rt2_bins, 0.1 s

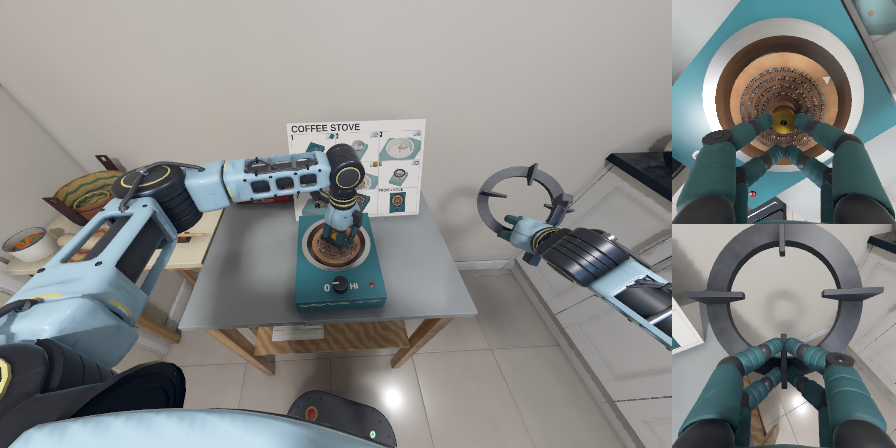R 580 -321 149, 81 -13 -58, -16 -99 0, 0, tips 18 -7 131, 19 7 130, -19 8 130, -19 -7 130. L 485 91 96, 0 0 -100, 92 -39 0, 19, tips 19 17 131, 19 -18 131, -19 -6 127, -19 8 127. Base. Head 14 48. Camera 131 18 559, 65 16 -74, 24 -97 0

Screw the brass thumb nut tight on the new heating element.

0 128 128 128 128 128 128 254 128 128 128 128 128 128 128 128 128 128 128 128 128 128 128 128 128 119 246 128 128 128 128 128 128 128 128 128 128 128 128 128 128 128 128 128
